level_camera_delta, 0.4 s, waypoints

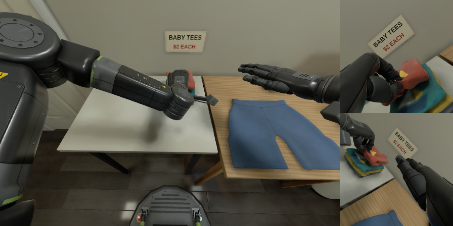R 274 278 273, -16 94 31, -43 -34 84, 30, tips 56 104 74, 27 143 97, 4 153 102, -18 145 98, -40 123 85. L 51 349 408, 5 83 55, -7 56 -83, 0, tips 14 -46 122, 20 -59 126, 4 -56 125, -13 -50 122, -28 -52 110. Base. Camera 1242, 0 80 60, 100 0 0

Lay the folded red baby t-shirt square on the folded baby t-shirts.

R500500500t500500500i500500500r500500500l500500500 L500514488510500499500t506469481i500526488m501510495r500500500l500500500 B500500500
